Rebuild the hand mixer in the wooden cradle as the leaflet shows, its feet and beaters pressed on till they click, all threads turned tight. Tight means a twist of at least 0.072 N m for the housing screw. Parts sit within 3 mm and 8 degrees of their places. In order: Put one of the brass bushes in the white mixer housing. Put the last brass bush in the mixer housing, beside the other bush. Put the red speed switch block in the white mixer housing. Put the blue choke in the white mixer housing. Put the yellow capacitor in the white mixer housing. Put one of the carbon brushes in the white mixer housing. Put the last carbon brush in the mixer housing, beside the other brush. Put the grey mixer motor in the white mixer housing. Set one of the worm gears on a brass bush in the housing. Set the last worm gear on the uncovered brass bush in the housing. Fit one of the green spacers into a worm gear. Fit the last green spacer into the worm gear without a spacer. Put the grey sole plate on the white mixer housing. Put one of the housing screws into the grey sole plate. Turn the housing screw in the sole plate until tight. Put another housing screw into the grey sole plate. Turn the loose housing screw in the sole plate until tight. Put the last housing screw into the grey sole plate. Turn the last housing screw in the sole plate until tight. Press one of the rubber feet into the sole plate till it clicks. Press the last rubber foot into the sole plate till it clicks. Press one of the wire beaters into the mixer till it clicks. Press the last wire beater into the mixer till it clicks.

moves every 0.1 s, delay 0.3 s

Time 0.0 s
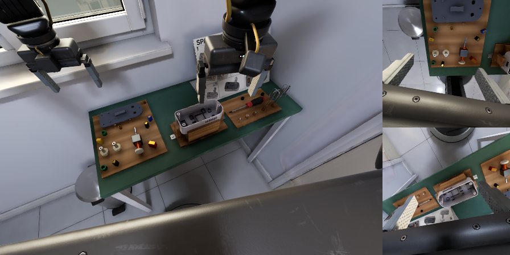C556 R521567314500600500401500483110e583492320 L417583338500600500598500517110e384501288

hold
R500498500 L500498500
R500494500e500494500 L500494500e500494500
R500487500e500487500 L500487500e500487500
R500481499e500481501 L500481500e500480500
R500476499e500477500 L500476499e500477500
R500471499e501473498 L500471499e501474499
R500472500e501474498 L500471500e501474499
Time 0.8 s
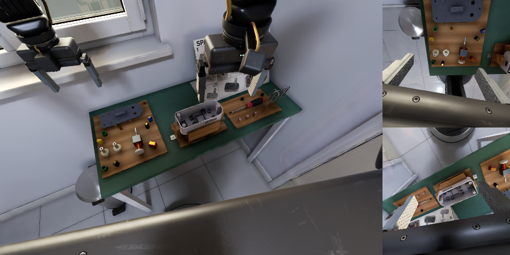C556 R521567314500600500401500483110e583491320 L417583338500600500598500517110e384500287

R500474500e500476499 L500474500e501476500
R500477500e500477500 L501477500e500477500
R500477500e500477500 L501478500e500477500
R500477500e500477500 L500477500e500477500
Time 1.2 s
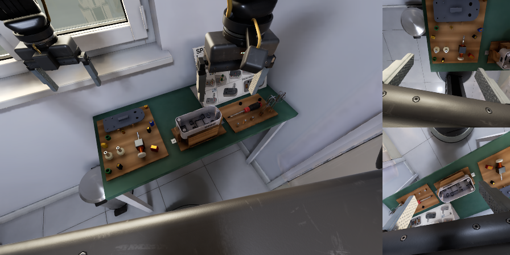C556 R521566314500600500401500483110e583490319 L417581338500600500598500517110e384499287

R500478500e500477500 L500477500e500477500
R500478500e500478500 L500478500e500478500
R500478500e500478500 L500478500e500478500
R500478500e500478500 L500478500e500478500
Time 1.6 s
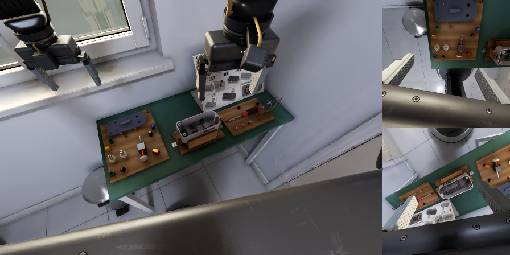C556 R521565313500600500401500483110e583490319 L417581338500600500598500517110e384499287

R500479500e500478501 L500478500e499478500
R500477500e500477500 L500477499e500477500
R500478499e500478500 L500478499e500478500
R500478499e500478500 L500478500e500478500
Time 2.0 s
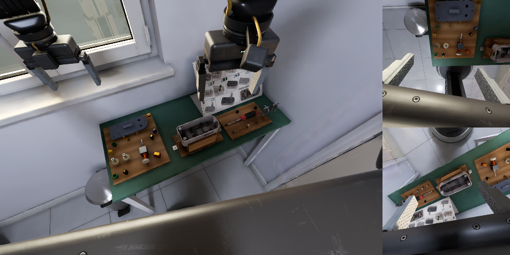C556 R521566314500600500401500483110e583490319 L417581338500600500598500517110e384499287

R501479499e500479501 L500480500e500479501
R500483500e500481503 L500483500e499481502
R500489501e500486503 L500489500e499486501
hold
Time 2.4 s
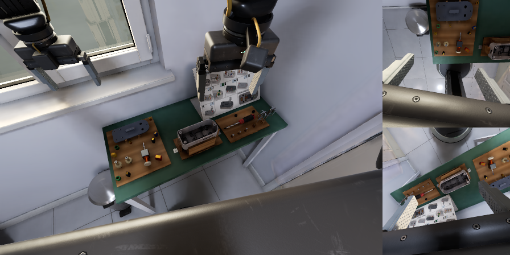C556 R521566313500600500401500483110e583490319 L417581338500600500598500517110e384500287

R500499500
hold
hold
hold
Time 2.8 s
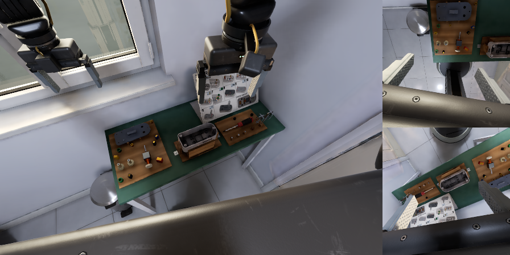C556 R521568314500600500401500483110e583492320 L417583338500600500598500517110e384502288

B500500501
B500500506
B499500515
B498500526
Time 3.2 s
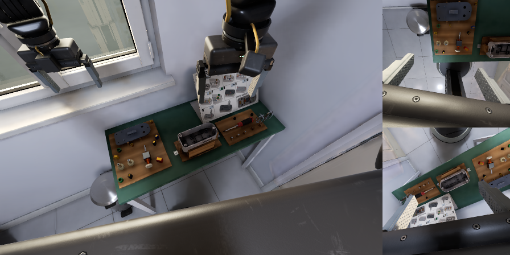C556 R521567314500600500401500483110e583492320 L417583338500600500598500517110e384501288

L498500498 B498500536
B498500545
R498499499 B497500553
B496500560
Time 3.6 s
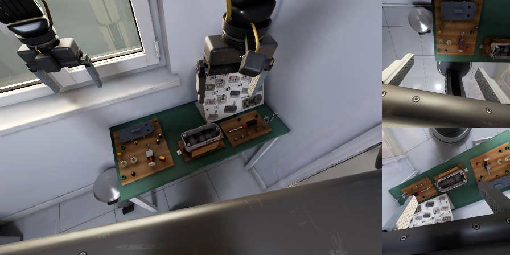C556 R521567313500600500401500483110e582492320 L417583338500600500598500517110e383501287

B496500568
R499500499 L499499499 B496500573
B496500577
B495500581
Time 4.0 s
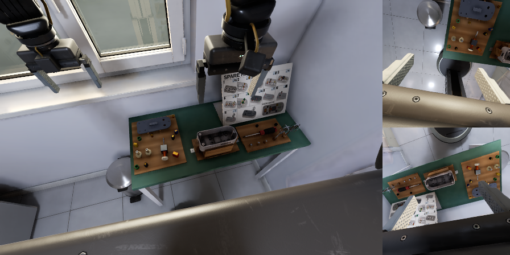C556 R521567313500600500401500483110e583492320 L417583338500600500598500517110e383501287

B495500583
B495500585
B495500585
B495500584
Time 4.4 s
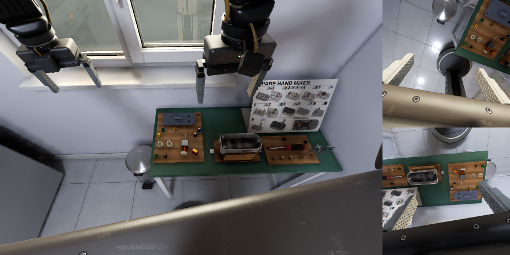C556 R521567314500600500401500483110e583492320 L417583338500600500598500517110e383501287

B495500582
B495500578
B496500573
B496500567
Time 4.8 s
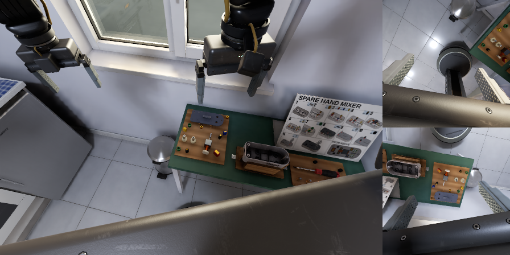C556 R521567314500600500401500483110e583492320 L417583338500600500598500517110e383501287

B497500560
B497500552
R502500500 B497500544
L502500500 B497500535
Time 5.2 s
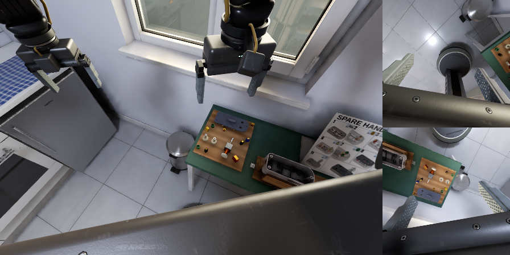C556 R521567314500600500401500483110e583492320 L417583338500600500598500517110e383501287

L502499500 B498500525
B499500515
R502500500 L502500501
hold
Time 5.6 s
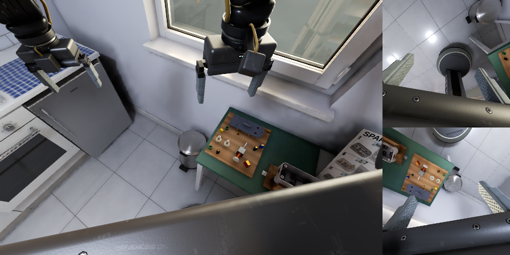C556 R521567314500600500401500483110e583492320 L417583338500600500598500517110e384501287

L502500501
hold
hold
hold
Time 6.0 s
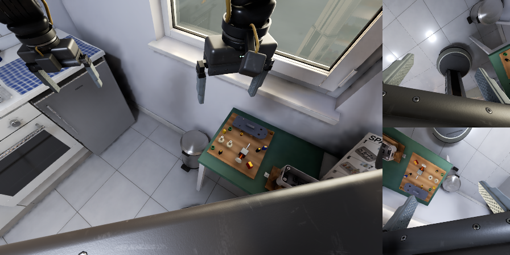C556 R521567313500600500401500483110e583492320 L417583338500600500598500517110e383501287

R502504502500505500460e502498498
R505511505500510500460e505496496
R510521511500520500460e508497495
R513529514500528500460e509506502
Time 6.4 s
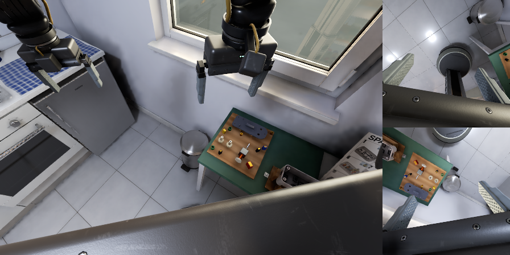C556 R521568314500600500401500485110e583492320 L417583338500600500598500517110e384501288

R516534517500534500460e511518510
R517537518500537500460e512525515
R517538519500538500460
R517538519501538500464
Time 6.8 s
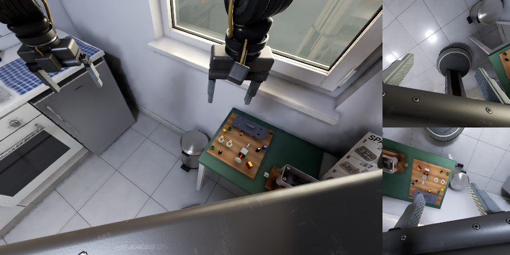C556 R526578319500600500402500519070e586494321 L417583338500600500598500517110e384501288

R517537519501538500500
R517538519501538500500
R517538519500538500500
R517538518500538500500e512528509
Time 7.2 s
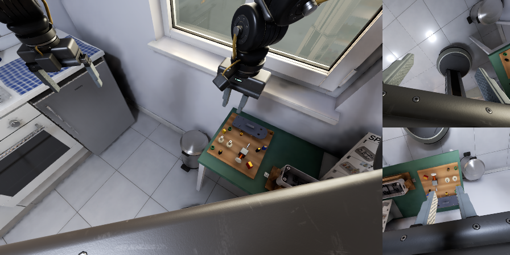C556 R532593326500600500424500565027e591505326 L417583338500600500598500517110e384501287

R517538519501538500500e512527507
R516538519501538500500e512527506
R517538518501538500500
R517538519501538500500
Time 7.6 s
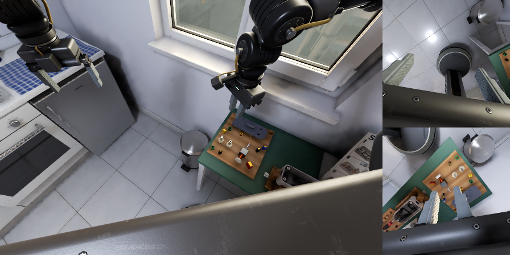C556 R539608334500600500467501594027e595517330 L417583338500600500598500517110e383501287

R517538519501538500500
R517538519500537500500
R517538519500538500500
R517537519501537500500
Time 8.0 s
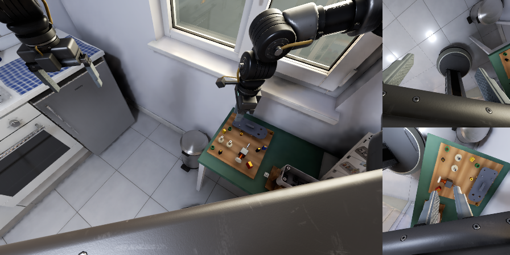C556 R545623341500600500518500598027e600529332 L417583338500600500598500517110e384501288

R516537518501537500500
R517538518501538500500
R517538518501538500500
R517538519501537500500
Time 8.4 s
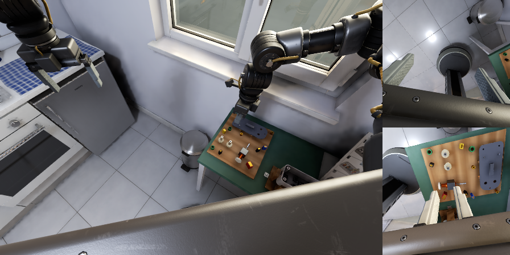C556 R552638348500600500564500576027e603541333 L417583338500600500598500517110e384501287

R516538519501537500500
R517538518500538500500
R517537516500538500500
R518538515501538500500
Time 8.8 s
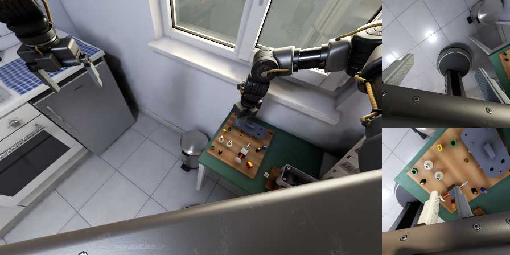C556 R559654356501600500594500534027e605553332 L417583338500600500598500517110e384501287

R519538513501537500500
R520538511501536500500
R519533509501532500500
R515527506501527500500
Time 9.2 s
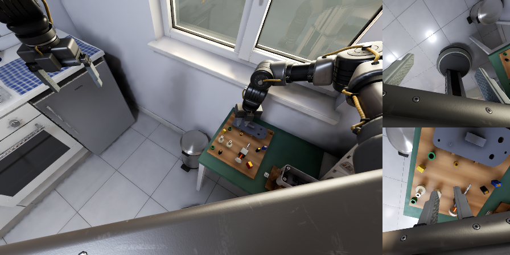C556 R566669362500600499599499483027e605565331 L417583338500600500598500517110e384501287

R510520504501519500500
R506514502501512500500
hold
R501501500500501500500
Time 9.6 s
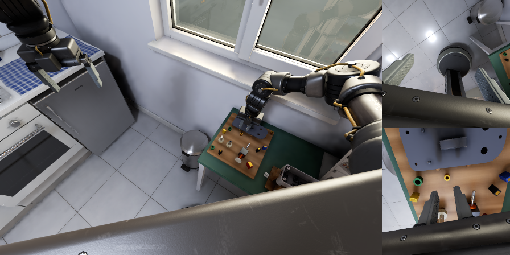C556 R572680364500600500585500447027e605574329 L417583338500600500598500517110e383501287

hold
hold
R500500500
R500504500
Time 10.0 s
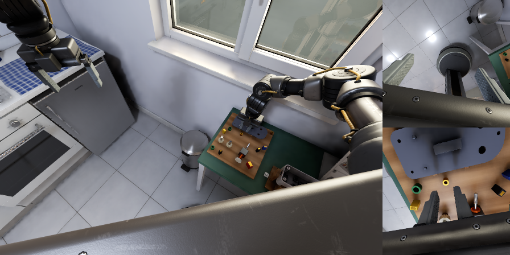C556 R573682365500600500583500444027e605575329 L417583338500600500598500517110e384501287

R499511501
R499521500e490511501
R499530500e486518500
R500530500e486518499
R500523500
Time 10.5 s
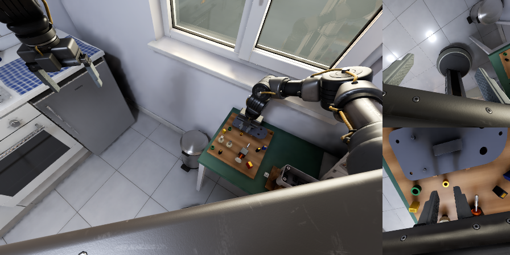C556 R573686365500600500583500444027e603577329 L417583338500600500598500517110e384501288

R500513500
hold
R500501500
hold
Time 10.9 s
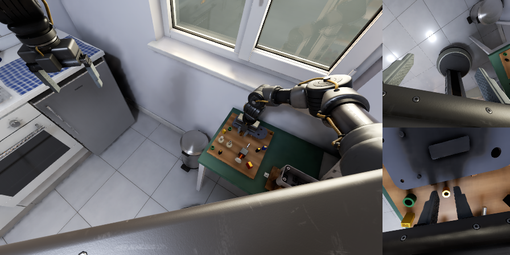C556 R573696365500600500583500444027e598584329 L417583338500600500598500517110e384501287

R500500500500500500479
hold
hold
hold
hold
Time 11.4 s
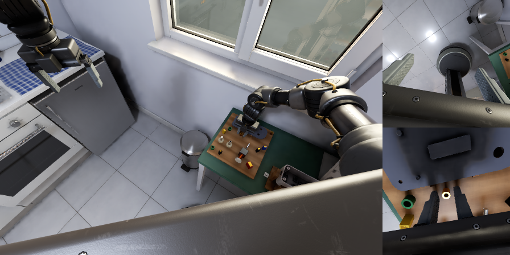C556 R573696365500600500583500444026e598584329 L417583338500600500598500517110e384501288

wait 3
R500494500
R500487500
R500475500
R500465500
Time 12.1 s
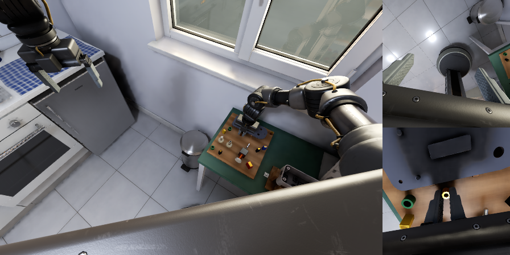C556 R573696365500600500583500444013e599584329 L417583338500600500598500517110e384501288

R500454500
R501449498
R505446493
R512450485499501500500e530465490
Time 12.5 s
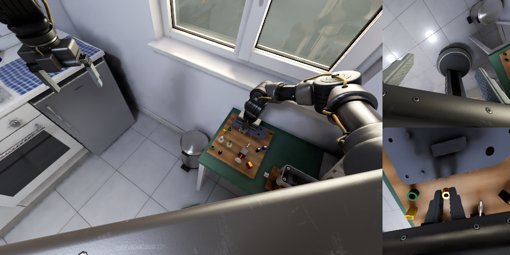C556 R573686365500600500583500444013e605575329 L417583338500600500598500517110e384501288

R524463471499503500500
R535479457499504500500
R544493447499505500500
R547498443500505500500
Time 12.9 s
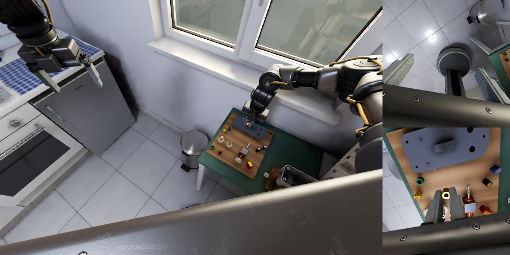C556 R576665362500600501582500443013e616562325 L417583338500600500598500517110e384501287

R546500443500506500500
R545500443499505500500
R544500444499505500500
R545500444500505500500
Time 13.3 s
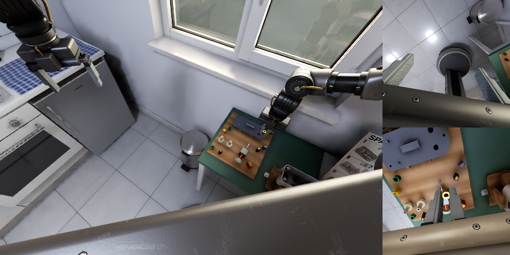C556 R592662341500600501578500438013e636560307 L417583338500600500598500517110e383501287

R546500444500505500500
R546500445500505501500
R546500444500505500500
R545501444500506500500
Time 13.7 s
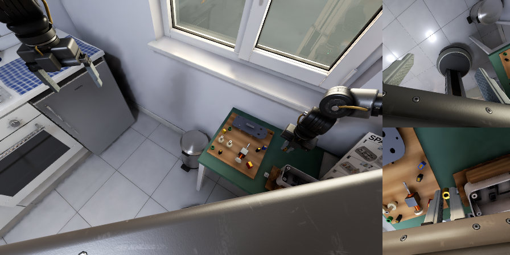C556 R610662319500600501574500432013e651558284 L417583338500600500598500517110e384501287

R542501448500505500500e511485438 Le500499500
R538505453500505500500e506487447
R528516465e502494470
R518528477499502500500
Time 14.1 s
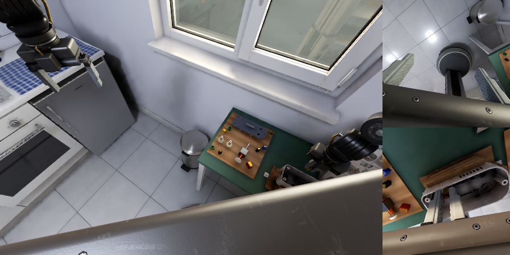C556 R627662298500600500569500427013e657551258 L417583338500600500598500517110e383501288

R509533491
R503531499e498508529
R500524501e497507526
R499515500e498505517
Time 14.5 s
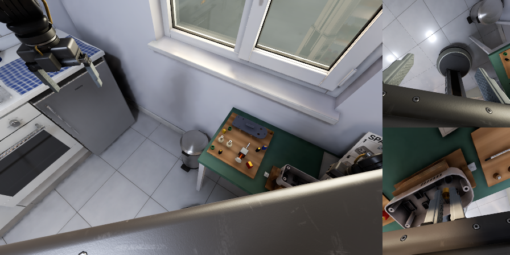C556 R638669285500600500566500425013e658551254 L417582338500600500598500517110e384501288

R499507499
hold
hold
hold
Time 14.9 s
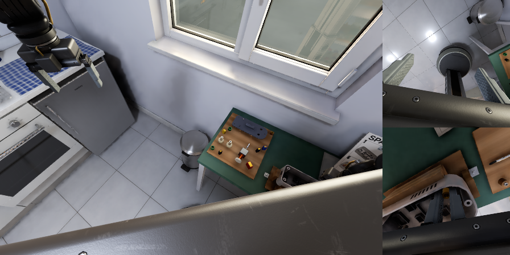C556 R638678285500600500566500425013e657554261 L417583338500600500598500517110e384501287

hold
hold
hold
hold
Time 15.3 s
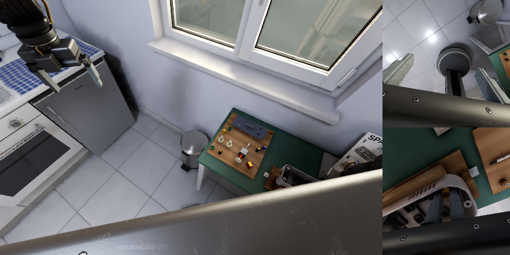C556 R638679285500600500566500425013e657554261 L417583338500600500598500517110e384501288

hold
hold
R499500501
R499501501
R498503501
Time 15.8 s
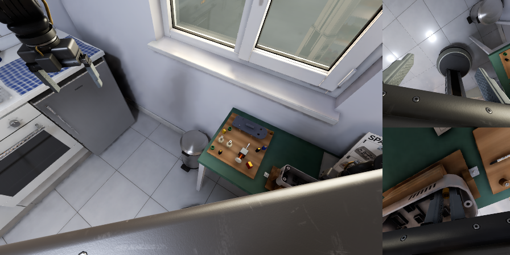C556 R638679285500600500566500425013e657554262 L417583338500600500598500517110e384501288

R499504500
R499504500
R500504500
R500504500
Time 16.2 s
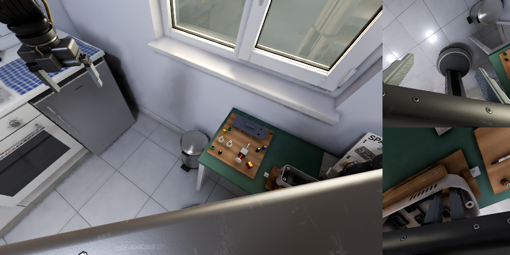C556 R637680285500600500566500425013e657554263 L417583338500600500598500517110e384501288

R500499500
hold
hold
hold
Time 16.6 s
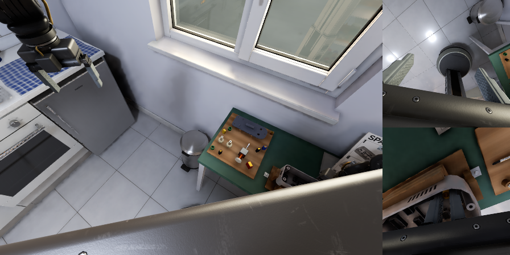C556 R637681285500600500566500425013e657555264 L417583338500600500598500517110e384501288

hold
hold
R499501500
R499502500
R500502500
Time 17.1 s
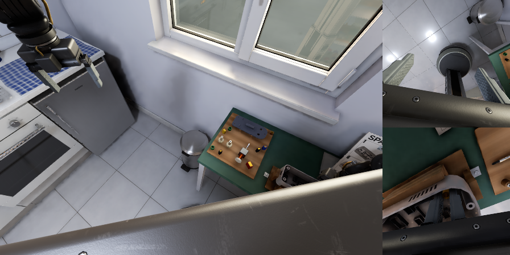C556 R638680285500600500566500425013e657555263 L417583338500600500598500517110e384501288

R500500500
hold
hold
hold
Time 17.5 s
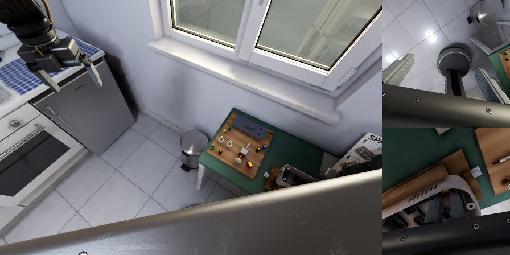C556 R637680285500600500566500425013e657555264 L417583338500600500598500517110e384501288

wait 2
R500497500
R500496500
R500496500
hold
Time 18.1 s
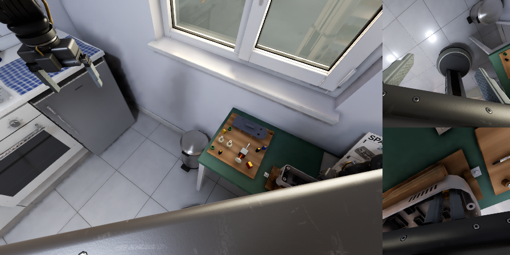C556 R637680285500600500566500425013e657555263 L417583338500600500598500517110e384501288

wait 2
R499501500
R500502499
R500503499
R500503499
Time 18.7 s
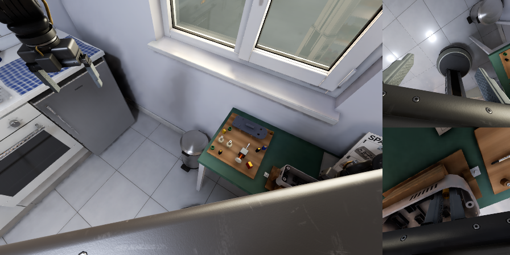C556 R637679285500600500566500425013e657554262 L417583338500600500598500517110e384501288

R500503499
R500504500
R500505500
R500504500
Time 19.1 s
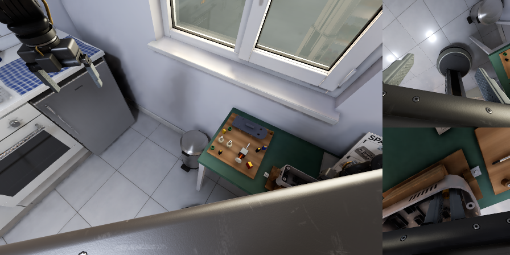C556 R637680285500600500566500425013e657555263 L417583338500600500598500517110e384501288

hold
R500501500
hold
hold
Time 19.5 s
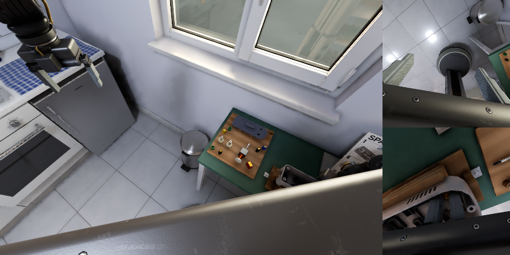C556 R637682285500600500566500425013e657556264 L417583338500600500598500517110e384501287

hold
R500501500500500500510
R500501500501500500503
R500500500
R499495500500500500500
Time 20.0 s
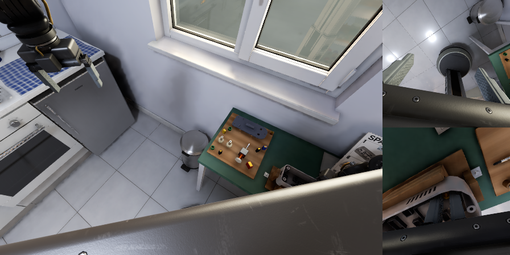C556 R638682285500600500566500425013e657556265 L417583338500600500598500517110e384501288

R499487500
R500474500e504485481
R500464500500501500500e504479474 Le499499500
R499460504500505500500
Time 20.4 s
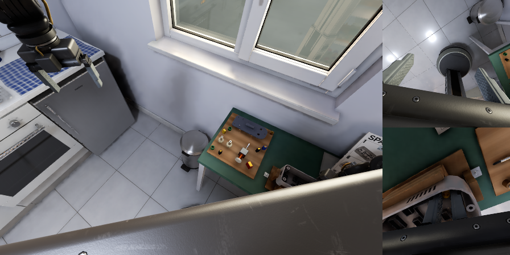C556 R637680285500600500566500425016e657554263 L417583338500600500598500517110e383501287

R496465510499511501500
R492478521499523502500
R489490531499533503500
R487499537498540503500
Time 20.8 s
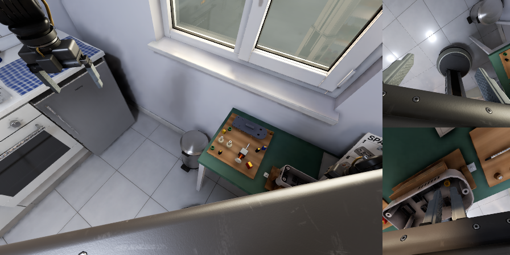C556 R637666287500600500561500420016e658548254 L417584338500600500598500517110e384502288

R487500540498543504512
R485500540499544504500
R486499539500543504500
R486500539501543503500
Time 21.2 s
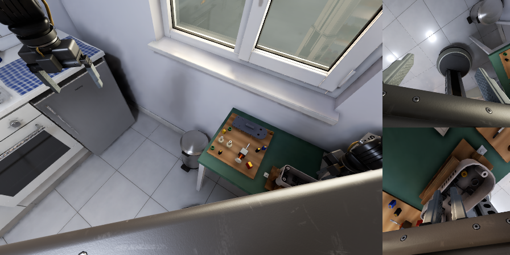C556 R632664300495600499515500401016e657551261 L417584338500600500598500517110e383502287

R486499540502543503500
R486500540502543503500
R487500541502543503500
R488500540502543503500
